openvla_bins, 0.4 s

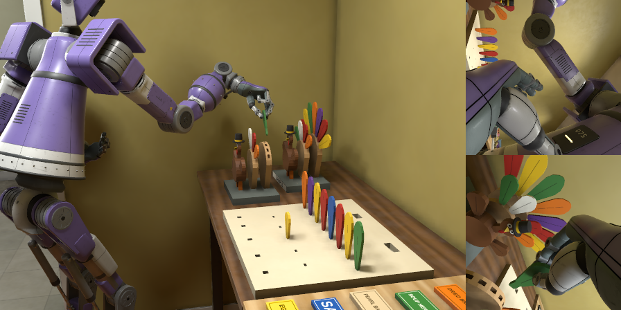R 110 -142 1691, 25 84 -48, 96 -17 21, 1, tips 15 37 124, 24 54 125, 7 53 125, -10 42 56. L -483 -63 1581, 1 -48 -88, -100 -2 0, 96, tips 15 12 123, 21 -106 124, 4 -106 125, -13 -107 122. Base. Camera 583, -3 -96 -27

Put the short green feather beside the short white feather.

85 157 161 83 130 120 0 128 128 128 128 128 128 128 128 128 128 128 128 128 128 128 128 128 128 255 128 128 128 128 128 128 128 128 128 128 128 128 128 128 128
